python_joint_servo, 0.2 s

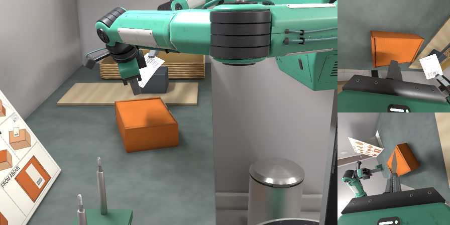R joints 87 81 -94 129 105 -30 67, 506 -230 192, 42 73 -54, -28 -46 -84, 0. L joints 95 27 -97 89 -61 72 -123, 586 19 162, -22 -40 -89, 5 -92 40, 0. Torso joints 606. Base. Camera 678 1111 518, -15 -92 -36, -98 17 -3
right.servo_j([1.514, 1.410, -1.633, 2.248, 1.835, -0.520, 1.162])
right.gripper.move(0.000)
left.servo_j([1.665, 0.478, -1.698, 1.555, -1.069, 1.251, -2.153])
left.gripper.move(0.000)
torso.move(0.606)
base.move(0.000, 0.000, 0.000)

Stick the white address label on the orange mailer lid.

right.servo_j([1.512, 1.339, -1.672, 2.322, 1.350, -0.433, 1.694])
left.servo_j([1.669, 0.436, -1.714, 1.527, -1.061, 1.229, -2.148])
torso.move(0.604)
